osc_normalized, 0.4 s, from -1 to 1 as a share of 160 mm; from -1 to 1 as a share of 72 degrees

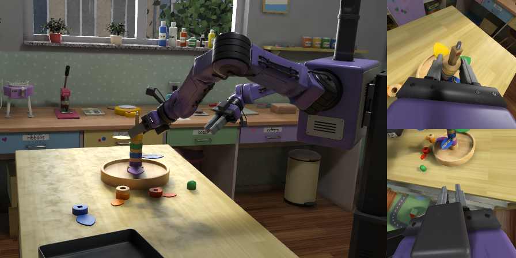R 489 11 141, 29 76 -58, 93 -36 0, 20. L 624 290 160, 82 -1 -57, -1 -100 0, 41. Camera -254 1569 543, 45 -86 -23, -88 -47 6

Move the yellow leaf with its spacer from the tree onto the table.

[0.000, 0.000, 0.000, 0.000, 0.000, 0.000, 0.57, 0.001, 0.000, 0.107, 0.000, 0.000, 0.000, 0.24]
